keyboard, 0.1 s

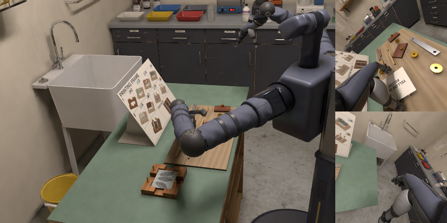R 364 673 1831, 0 100 0, -66 0 76, 96, tips 15 -12 123, 21 106 124, 4 106 125, -13 107 122, -28 104 102. L 28 928 1411, 0 100 1, -28 1 -96, 95, tips 15 8 124, 24 -102 125, 6 -102 125, -10 -40 66, -21 -39 59. Base. Camera 966, -4 50 87, 100 8 0

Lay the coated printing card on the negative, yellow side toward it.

L> f4 x1
